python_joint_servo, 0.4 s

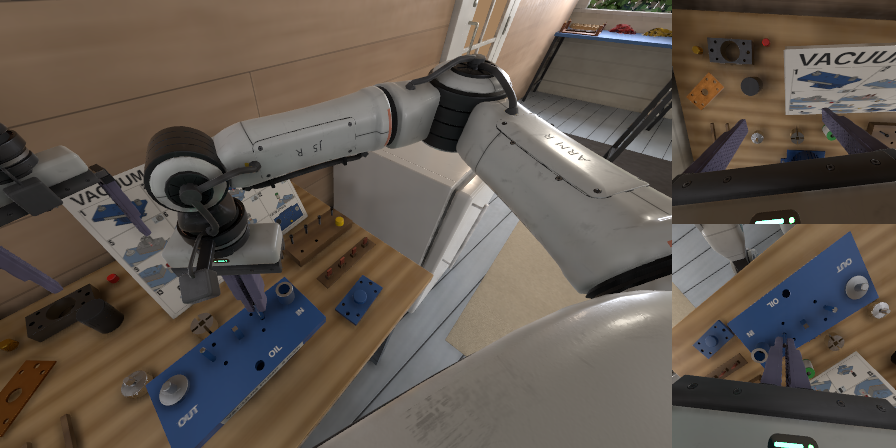R joints 97 13 -93 104 -84 87 -67, 371 7 927, 0 0 -100, 38 93 0, 6. L joints 107 36 -103 79 -76 89 -106, 540 221 978, 0 0 -100, 53 -85 0, 128. Torso joints 339. Base. Camera 143 -34 1310, 63 -29 -72, -42 -91 0
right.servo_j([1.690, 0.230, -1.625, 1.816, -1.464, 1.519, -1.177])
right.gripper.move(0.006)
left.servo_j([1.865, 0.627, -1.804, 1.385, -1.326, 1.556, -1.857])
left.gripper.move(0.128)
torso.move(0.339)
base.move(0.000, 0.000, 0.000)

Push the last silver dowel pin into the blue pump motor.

right.servo_j([1.678, 0.229, -1.636, 1.818, -1.480, 1.508, -1.175])
right.gripper.move(0.000)
left.servo_j([1.864, 0.625, -1.804, 1.382, -1.326, 1.556, -1.858])
